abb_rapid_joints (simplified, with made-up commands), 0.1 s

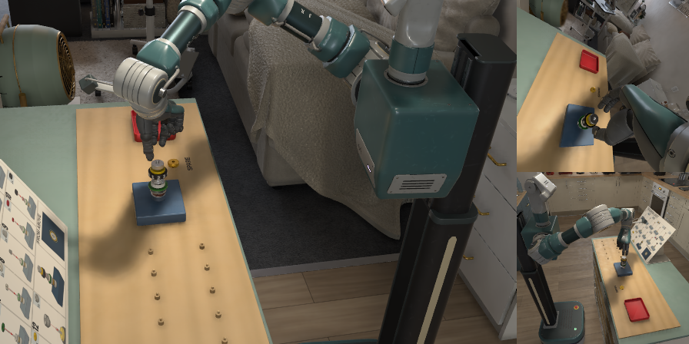R joints 123 8 -123 81 -61 107 -16, 518 -48 166, -1 0 -100, -30 -95 0, 36, tips 15 21 124, 24 72 125, 6 73 125, -10 40 67, -21 39 59. Torso joints 635. Base. Camera 504 1054 894, -14 -80 -58, -99 13 7
MoveAbsJ [122.8,7.6,-123.4,80.8,-61.0,107.5,-15.8], v10, fine, tool0;
g_MoveTo 36.3;
Set_thumb [15.0,21.1,124.2];
Set_index [23.6,72.0,125.0];
Set_middle [6.0,72.6,124.8];
Set_ring [-10.1,40.3,66.6];
Set_little [-21.0,38.9,59.3];
Set_torso [635.2];
Set_base [0.0,0.0,0.0];

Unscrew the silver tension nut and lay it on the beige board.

MoveAbsJ [121.1,8.2,-124.2,83.4,-62.0,105.3,-13.7], v150, fine, tool0;
g_MoveTo 36.7;
Set_thumb [15.1,20.7,124.3];
Set_index [23.6,72.2,125.1];
Set_middle [6.0,72.8,124.9];
Set_ring [-10.2,40.3,66.0];
Set_little [-20.6,38.9,59.1];
Set_base [0.0,-0.1,0.0];
